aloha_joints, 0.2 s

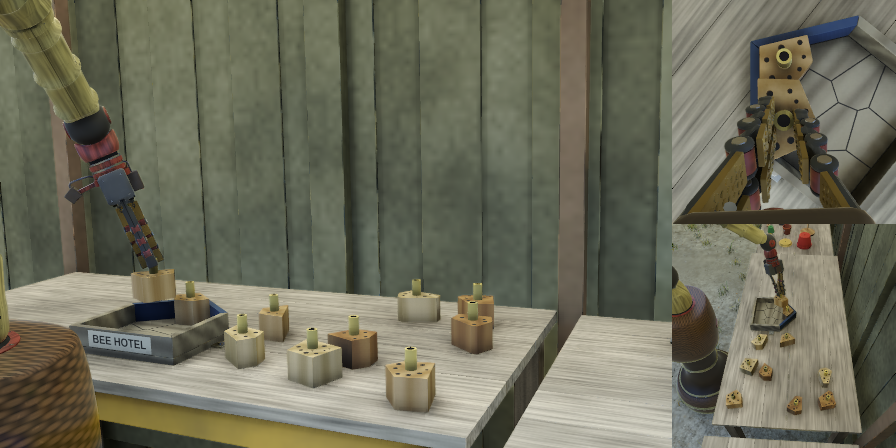R joints -10 -9 67 70 -26 48 88, 597 11 149, 16 -30 -94, -87 -49 0, 15. Torso joints 223. Camera -735 -701 416, 96 24 -15, 24 -97 -3
[-0.178, -0.161, 1.178, 1.225, -0.455, 0.834, 1.539, 0.12, 0.223]

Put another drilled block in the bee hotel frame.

[-0.186, -0.150, 1.176, 1.216, -0.455, 0.841, 1.554, 0.00, 0.223]
